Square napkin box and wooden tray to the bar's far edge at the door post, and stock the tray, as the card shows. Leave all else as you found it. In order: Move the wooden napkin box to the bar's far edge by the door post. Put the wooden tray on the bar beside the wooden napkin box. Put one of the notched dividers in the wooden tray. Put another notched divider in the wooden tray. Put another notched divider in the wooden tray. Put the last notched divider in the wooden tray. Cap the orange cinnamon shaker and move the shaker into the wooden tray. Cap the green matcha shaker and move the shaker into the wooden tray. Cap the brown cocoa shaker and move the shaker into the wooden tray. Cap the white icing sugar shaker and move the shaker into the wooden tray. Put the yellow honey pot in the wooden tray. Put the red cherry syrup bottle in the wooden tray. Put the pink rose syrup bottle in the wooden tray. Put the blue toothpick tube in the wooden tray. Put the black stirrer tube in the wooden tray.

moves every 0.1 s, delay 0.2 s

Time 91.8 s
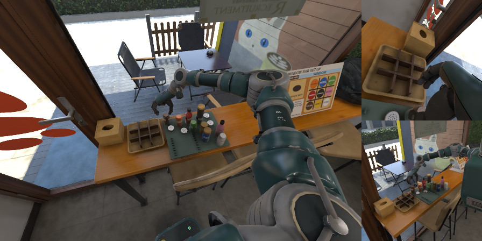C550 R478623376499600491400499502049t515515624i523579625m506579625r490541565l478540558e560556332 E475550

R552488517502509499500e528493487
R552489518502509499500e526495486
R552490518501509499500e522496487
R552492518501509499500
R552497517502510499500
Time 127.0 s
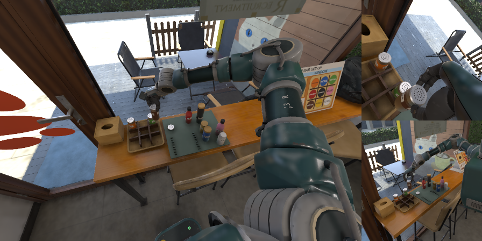C550 R463613373498600500431499573032t515524624i524572625m507570625r490543555l478542550e557537333 E475550

R463502462500494500500i498482496m499489497e472500505
R464508462500494500500t503523493i498484496m500491497e469507505
R466514465500493500500t503522494i498485496m500492498e471508504
R472523470500493500500t502517496i498488497m500495499l501500500
R479527478500493501500
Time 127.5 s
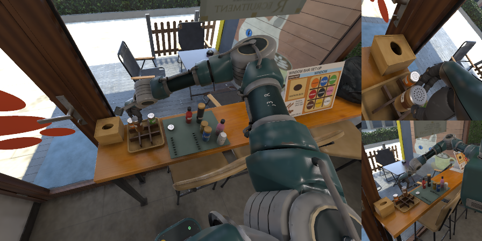C550 R445614355498600500424499566031t515524624i524572626m506569625r490543555l478542551e543537335 E475550

R488526487500494501500t502515497m500496499
R495518494501496500500t502516496i498489497
R499509497
Rt503518496
Rt503520495i499488497m500494498
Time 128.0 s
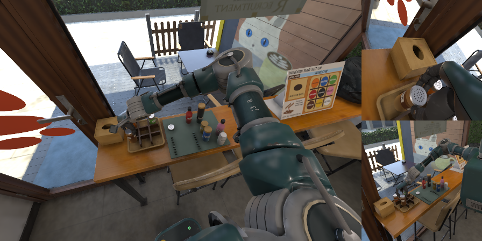C550 R437626348499600500418499558032t514523624i523572625m506569625r490543555l478542551e534545336 E475550

Rt503522494i499486497m500493498
hold
Rt502521494i498486497
R500501499
R500508499501500500500t502519495m500494498
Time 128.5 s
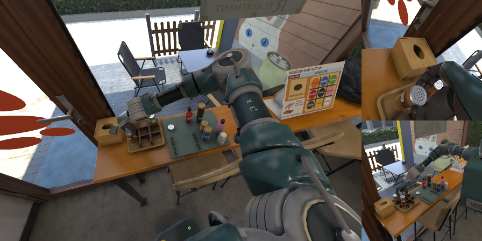C550 R437626347498600500418499558032t515524624i524572625m506569625r490543555l478542551e534545336 E475550

R500515498502499500500
R500521497502499500500e495512501
R500521498
R500518498t503518495i498487497
R500512498
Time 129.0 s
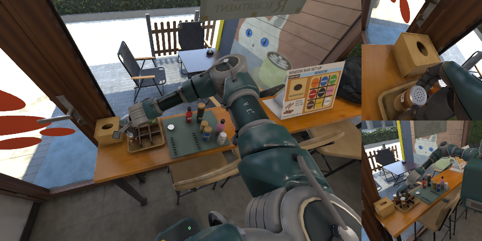C550 R437633348498600502418497557032t514524624i524572625m506569625r490543555l478542551e533549336 E475550

hold
R499501499
Rt502520495
hold
hold
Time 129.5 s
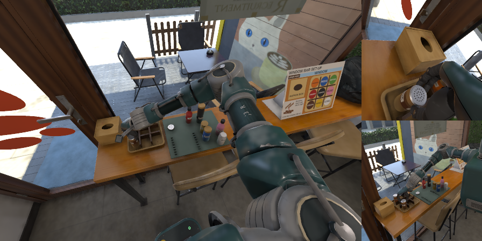C550 R437637348498600502418497557032t515524624i523572625m506569625r490543555l478542551e532553336 E475550

Rt502515497i499490498m500496499
R500499498t501504500i500497500m500499500
Rt500499500i500501500m500501500
Rt500499500i500501500m500501500
R500499499t500499500i500502500m500502500
R500498499t500498500i500502500m500503500
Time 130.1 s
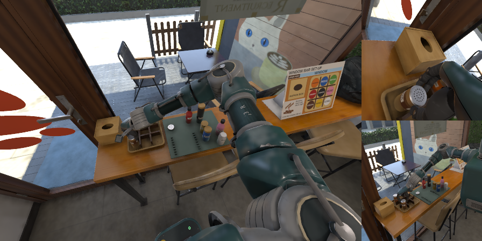C550 R437637348498600502418497557035t515522625i524573626m506570625r490543555l478542551e532553336 E475550

R500491499500499500500t500494500i499506500m500507500r500499502l500499501
R500484499500497499500t500493500i500506500m500507500r500498504l500498504
R504481502500491499500i500503500r500498507l500499503
R510483504500486499500l501499505
R520487510500483500500m500501500
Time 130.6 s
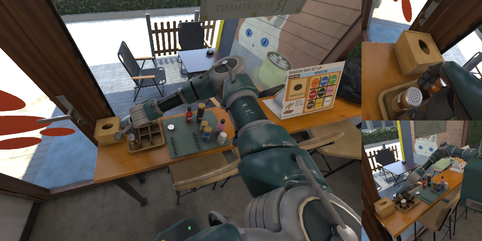C550 R438633348499600502416498554048t515516625i524579626m506578625r490541558l478540553e533550336 E475550

R528492515500483500500r500500502l500500503e525486498
R534498519500484500500r500500502l500500502e527495498
R536504521500485500500r500500502l500500502e531507497
R538508523500486500500r500500502e538525495
R542512523500487499500
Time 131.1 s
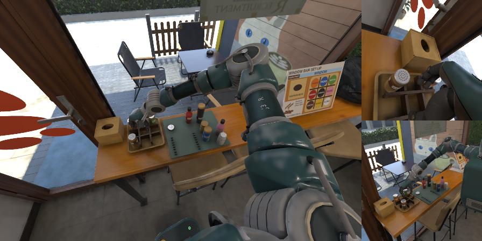C550 R450630355499600502404499528050t515514625i524579626m506579625r490541564l478540558e543542336 E475550

R544514523500486499500l501499501
R543517523500485500500
R539520522500484500500
R535522520500483499500
R527523515501483499500e496522498
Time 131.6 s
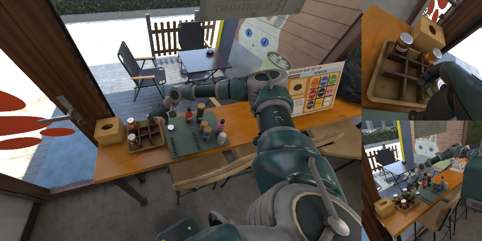C550 R472636368499600500400499503050t515514625i524579626m506579625r490541566l479539560e560556332 E475550

R519523510501483500500e488519501
R510519505501486500500
R504514501500490500500
R501507499500494499500
hold
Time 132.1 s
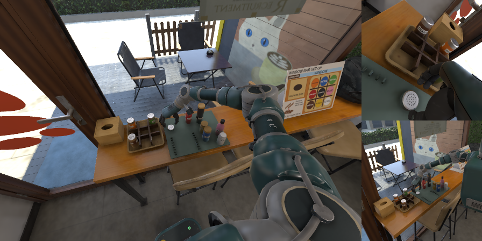C550 R482646375499600500403499477050t515514625i524579626m506579625r490541566l479539560e559567330 E475550

R500499498
hold
hold
R499504499
R499511499501501500500
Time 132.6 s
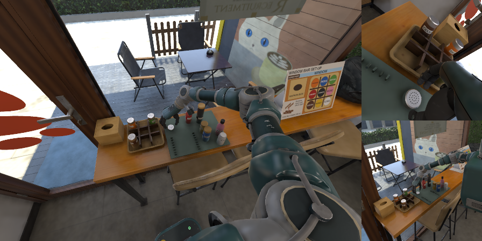C550 R483648375499600500404499472050t515514625i524579626m506579625r490541566l479539560e558569331 E475550

R499514498
R500513498
R500508498
R500503498500500499500
R500500498
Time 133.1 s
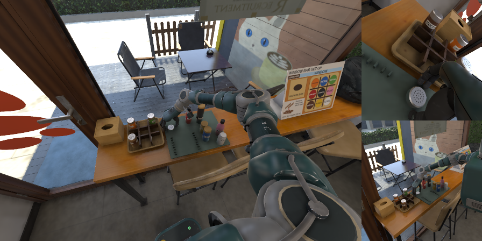C550 R483654375499600500404499473050t515514625i524579626m506579625r490541566l479539560e556572330 E475550

hold
Rt500501500i500499500m500499500
Rt500507500i500493500m500493500
Rt500512500i500488500m500488500
Rt501508499i500495499m500497499l500500499
Rt502522495i499488498m500490497r500500498l500500498
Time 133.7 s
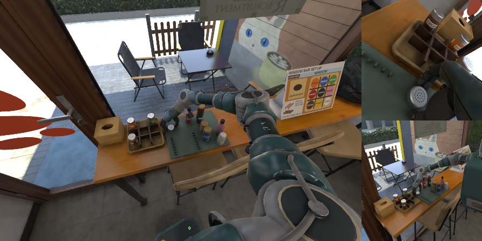C550 R483654375500600500404500473043t515518625i524576626m506575625r490541566l479539560e556572330 E475550

Rt504534488i498483495m500485494r500500497l500500497
Rt504537485i498479494m499482493l501500497
R500491498i497477493m499482493r500500497
R500479498500499500500r500500497l501501497
R506465497501496500500t503531489i497479495m501485495
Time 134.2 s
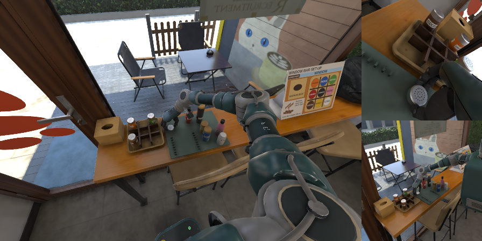C550 R483654375500600500404500473031t515526624i525573625m505570624r490541563l479539557e556572330 E475550

R515456493500494500500t502523493i498484496m501489497r500500497l500500498e521475499
R527455489500493500500t502520495i498486497m501491498l500500498
R537462485500493500500t502519494i498487497r500501497l500500498
R545471483500493500500t502519495m500491497l500501498
R549478482499494500500t502521494i498487497
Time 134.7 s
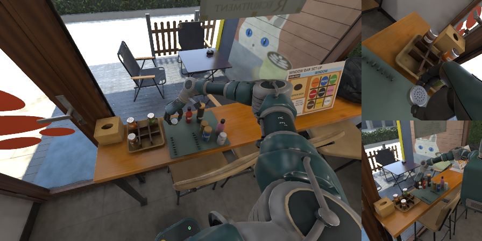C550 R491635372500600501406500465032t514524624i524572626m506569625r491540559l479539553e566562329 E475550

R551485481499494500500t502522494i498486497m500490497r499501499l500501499
R552489480499495500500t503524493i498485496m500490496r499501499l500501499e535489477
R553492480500495500500m500489496
R553493481500496500500r500501499l500501500
R554496480499495499500t503525492i497485496l500501500
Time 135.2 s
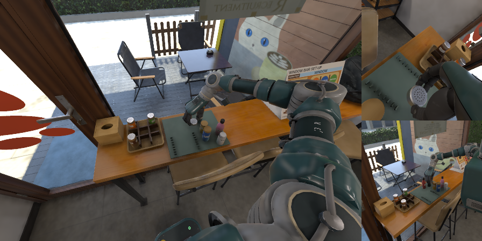C550 R517626363499600501410500456031t514524624i525571626m506569625r490542557l478541551e586556319 E475550

R553498480499495499500
R551503481499494499500
R548509482500493500500
R535514487500493500500t503524493m500490497
R520517491500494499500t503520495i498488497m500492498
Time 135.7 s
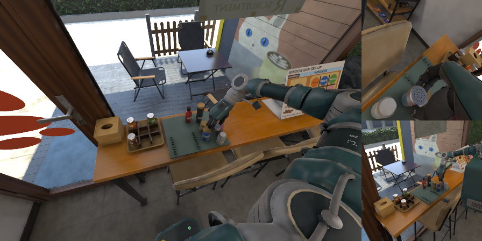C550 R544626354499600501415500447031t514524624i524571625m506569625r490543556l478542551e601553305 E475550

R507513496t503519495m500493498
R502506498t502518496i498489498
R500500498500500500500
R500499498
hold
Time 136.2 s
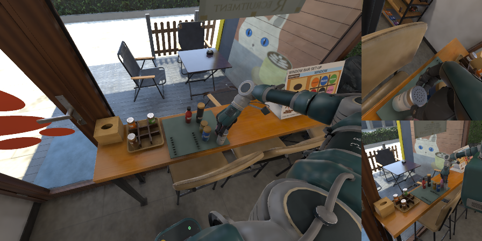C550 R552632351500600501419500442032t515524624i524572626m506569625r490543556l478542551e603554301 E475550

R499503499t502517496m500494498
R499508499t502516496i499490497
R499510499500499501500
R499510499
R499507499500500500500t501518496i498489498
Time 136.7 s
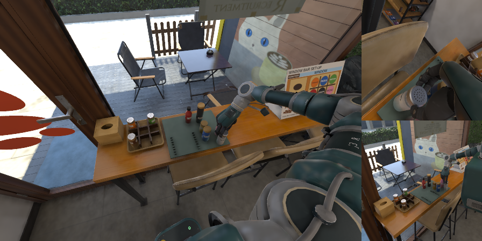C550 R552634352499600501419500441032t515524624i524572625m506569625r490543556l478542551e603554302 E475550

Rt502520494i498488497m500493497
hold
Ri498487497
Rt502523493i498486497m500491497
R499501498t502524493i498485497
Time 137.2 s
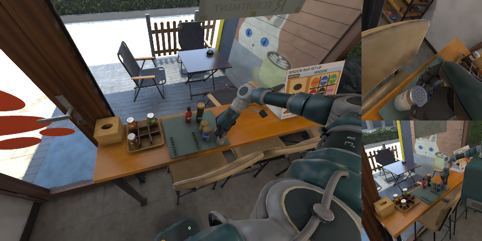C550 R552637352499600500419499441032t515524624i524572625m506569624r490543556l478542551e602555303 E475550

R499504498m500490497
R499506498t502525492i498485496
R500508498t503528491i498484496m500489497
R500508498t504530489i497482495m500488496
Rt505532489m500488496
R501496498t505531489m500489496
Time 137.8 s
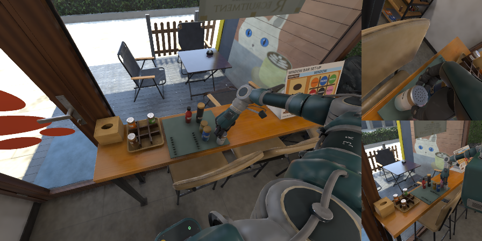C550 R552638352498600501419499441031t514524624i524571625m506568624r490543556l478542551e601556304 E475550

R501483498
R500473498t504529491i498483496m500490497
R499470498t503520495i498487497m500494499r500501499
R499478497t502519495i498488497m500495499
Ri498487497m500494498
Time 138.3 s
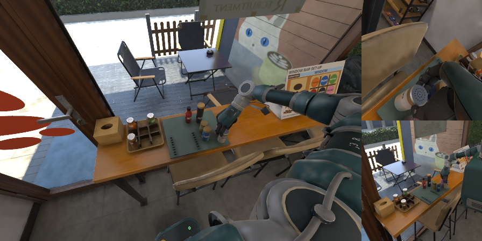C550 R552631351499600500419499441031t515524624i524572626m506568624r490543556l478542551e603554302 E475550

Rt503520495m500493498
Rt503522493i498486496m500492497
Rt503524493i498485496
R499498498t503523493
R498490498500501500500t502521494i498486497m500493498
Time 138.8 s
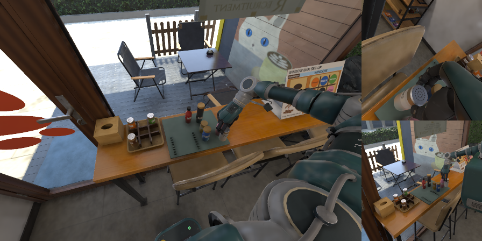C550 R552628352499600500419499441031t515524624i524572625m506568625r490544555l478542551e604553300 E475550

R496478499500502500500t502520495i498487497m501494498
R489465499501504500500t502519495
R478456499501506500500t502518495i499488497m500495498
R464460500500507500500e497494506
R452471501499507500500t502517495e491495516
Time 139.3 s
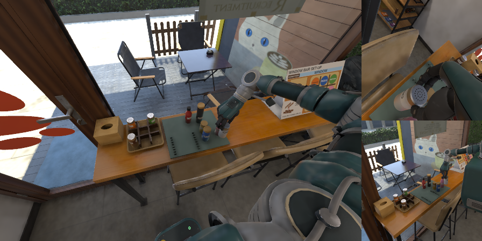C550 R549618352499600501417500445031t515524624i524572626m506569625r490544555l478542551e605552299 E475550

R444484502500506500500t502518495
R441494503500505501500t502520495i498487497m500493498
R441501502500505501500t502522494i498486497m500492498
R442505501500505501500t503523494
R442507501501505500500t503522494e473501527
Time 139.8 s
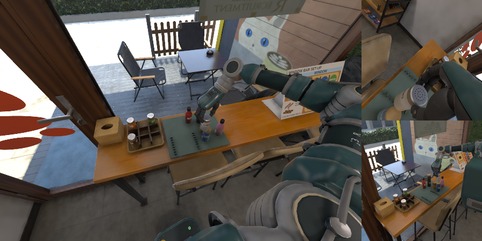C550 R524608353499600500411500454031t515524624i524572625m506568625r490544555l478542551e599551306 E475550

R442508501501504500500t503520495m500493498
R441508502501504501500t502518495i498486497m501494498
R441509502501504501500t502517496i498487497
R442511501501504500500t502516496i498488497m500495498
R443514501501504500500e459504522
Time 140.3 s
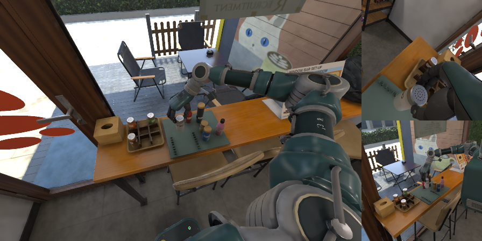C550 R497611354500600501408500460031t515524624i524572626m506569625r490544555l478542551e584552321 E475550

R447518501500505501500t502516496i498489497
R451522502501505501500
R464525501501505501500t502518496i498488497
R479523500501505500500t503519495i498487497m500494498
R493515499t503520495
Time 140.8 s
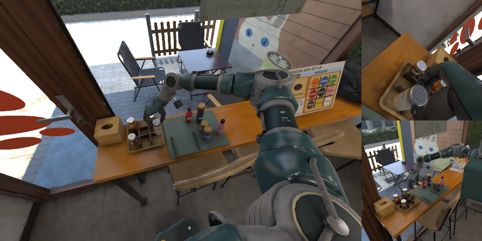C550 R467621356499600501405500469031t515524624i524572625m506569625r490544555l478542551e563555331 E475550

R499506498
hold
Rt502519495
hold
R499500499
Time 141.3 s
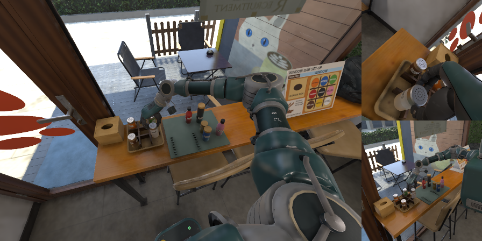C550 R464626356500600501404500472031t515524624i524572625m506568625r490544555l478542551e558559333 E475550

R499506499500501501500
R500514499
R500520499
R500522499e494511500
R499520499e496509499
R499514498e497508499
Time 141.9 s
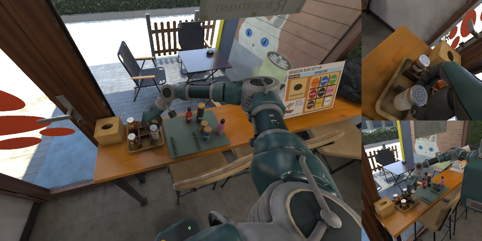C550 R463632356499600501404499473031t515524624i524572625m506568625r490544555l478542551e558562332 E475550

R499508498e497505500
hold
hold
hold
hold
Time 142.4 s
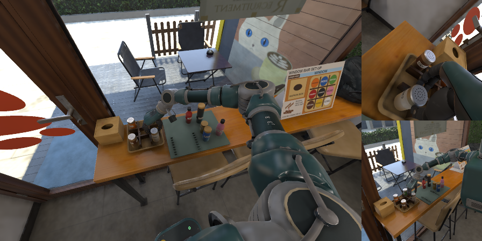C550 R463638357499600501404499473031t515524624i524572625m506568624r490544555l478542551e556565332 E475550

R500499498t502518495i498488497m501495499
Rt501508498i499495499m500498499
Rt500499500i500501500m499500500
R500499499t500499500m500501500
Rt500499500i500502500m500502500
R500497499t500498500i500502500m500502500
R500489498t500496500i500504500m500504500
R504480499t500492500i500506500m500508500r500498504l501498503
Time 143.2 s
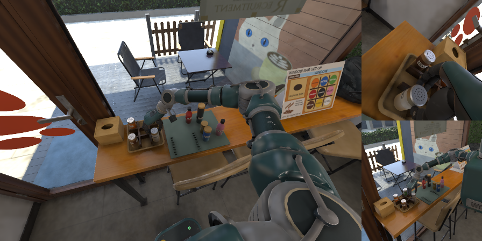C550 R464638357499600501404499473036t515522624i524574625m506571625r490544555l478542551e556565332 E475550

R519479502t500494500i500504500r500499503l501497504
R536483505m501505500r500498507l500499504
R549491508r500499503l500499503e536493487
R553497508e534495486
R553499509r500500502l500500502e531498485
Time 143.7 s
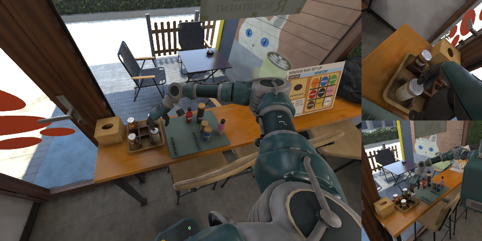C550 R471630358499600502404499473049t514515624i524579625m506579625r490542560l479540554e564561330 E475550

R552500508499500499500l500500502e529500484
R552500509e527498484
R553500509r500500502l501500502e525497484
R553500509
R553500509500500499500
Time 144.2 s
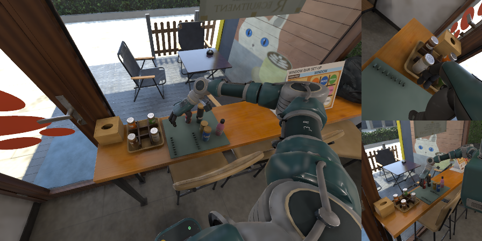C550 R501630364498600501404499473050t514514624i524579625m507579625r490541564l478539558e581559322 E475550

R550501508r500499501l500500501
R546501507
R533506505
R520508503
R508507500
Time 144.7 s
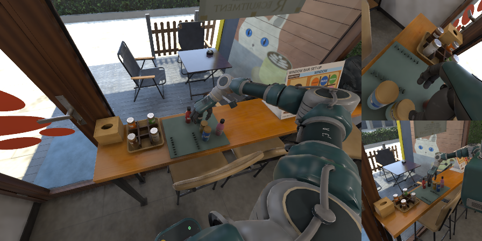C550 R527630369499600501404499473050t514514624i524579625m507579625r490540566l479539560e591558314 E475550

R502502499500500499500
hold
hold
R499507499
R499514499
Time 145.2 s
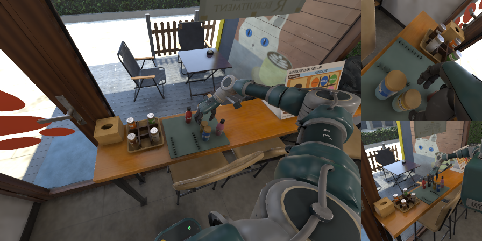C550 R530633370499600501404499473050t514514624i524579625m507579625r490540566l479539560e592559313 E475550

R499516499
R499513498
R499507498e497500502
hold
hold
